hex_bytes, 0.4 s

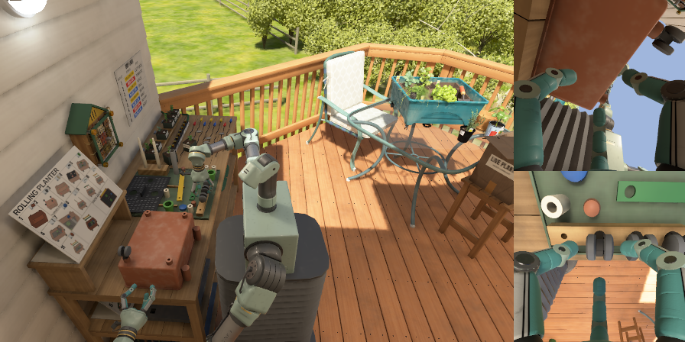R -285 1087 1227, -1 100 0, 54 0 84, 58, tips 0 -37 147, 32 18 147, -32 18 147. L -429 1097 652, 6 1 100, -86 -50 5, 62, tips 0 39 147, 34 -19 146, -34 -19 146. Base. Camera 1999, 0 61 79, 100 -1 0

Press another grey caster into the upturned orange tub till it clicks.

8028089967F17E4800A938008368017CA7E680083F7DA7FF800800800800800800901800800800800800800800800800800800800
